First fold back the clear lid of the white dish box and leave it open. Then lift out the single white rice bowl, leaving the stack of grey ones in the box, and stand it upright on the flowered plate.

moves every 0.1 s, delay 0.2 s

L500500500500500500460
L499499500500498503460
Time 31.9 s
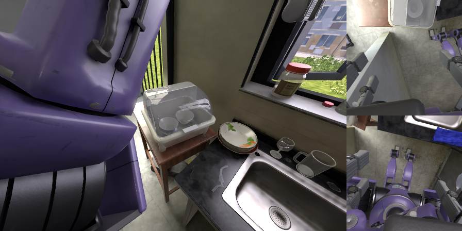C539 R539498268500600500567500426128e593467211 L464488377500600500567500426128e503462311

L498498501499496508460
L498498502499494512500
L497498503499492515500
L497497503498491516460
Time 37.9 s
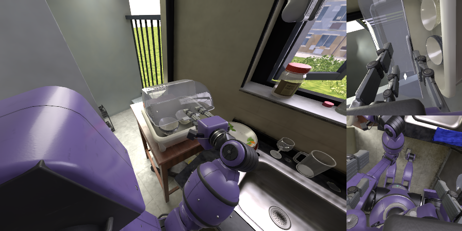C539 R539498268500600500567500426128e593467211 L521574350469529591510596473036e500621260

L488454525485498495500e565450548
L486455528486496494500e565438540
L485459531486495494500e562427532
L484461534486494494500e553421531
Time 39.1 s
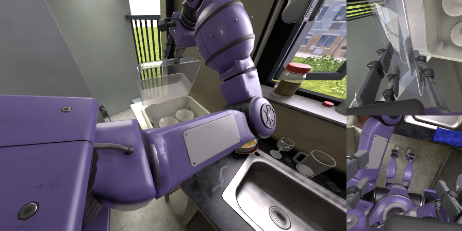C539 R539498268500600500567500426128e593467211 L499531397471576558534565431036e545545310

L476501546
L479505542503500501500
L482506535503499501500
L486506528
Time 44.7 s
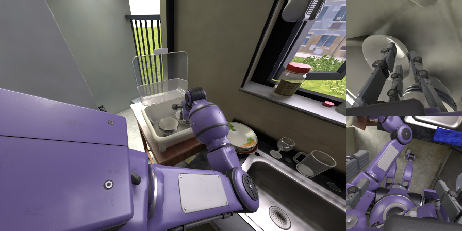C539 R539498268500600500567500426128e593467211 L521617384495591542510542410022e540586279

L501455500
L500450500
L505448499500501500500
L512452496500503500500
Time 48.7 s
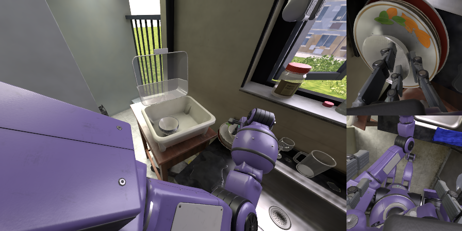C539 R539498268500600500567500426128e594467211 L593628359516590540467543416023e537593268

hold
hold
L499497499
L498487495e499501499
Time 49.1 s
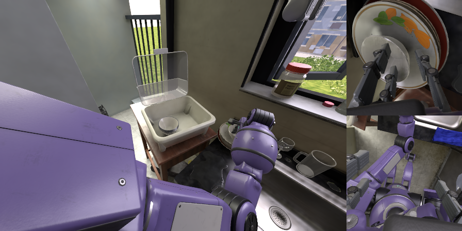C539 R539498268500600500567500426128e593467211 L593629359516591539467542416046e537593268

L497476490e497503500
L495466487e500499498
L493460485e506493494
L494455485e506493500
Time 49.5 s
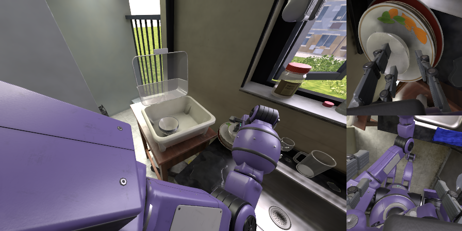C539 R539498268500600500567500426128e593467211 L592619355516590540467543416046e537594267

L495456487e504494507
L496462490e506492507
L497470492e507490503
L498483496e505493502
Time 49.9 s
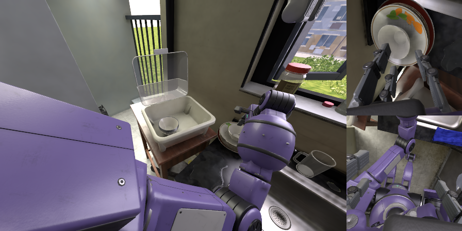C539 R539498268500600500567500426128e594467211 L590601349516590540467543416046e539591267

Le502497502
hold
L500500500
hold
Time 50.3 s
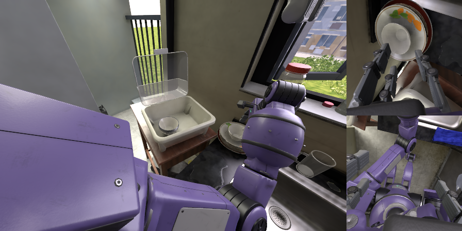C539 R539499268500600500567500426128e594467211 L589596348516591539467542416046e540589268

hold
hold
hold
hold
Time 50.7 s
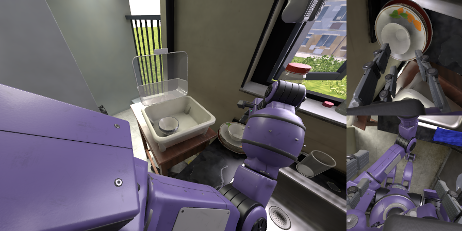C539 R539498268500600500567500426128e594467211 L589596348516591539467542416046e540589268

hold
hold
hold
hold
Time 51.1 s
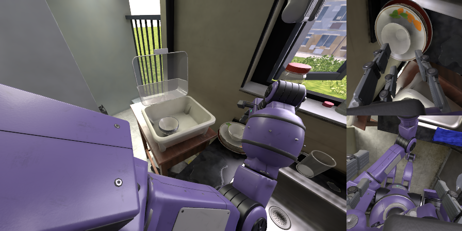C539 R539498268500600500567500426128e594467211 L589596348516591539467542416046e540589268

hold
hold
hold
hold
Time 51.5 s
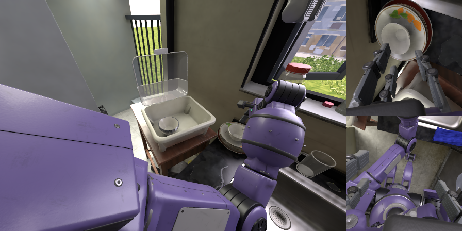C539 R539498268500600500567500426128e594467211 L589596348516591539467542416046e540589268

done
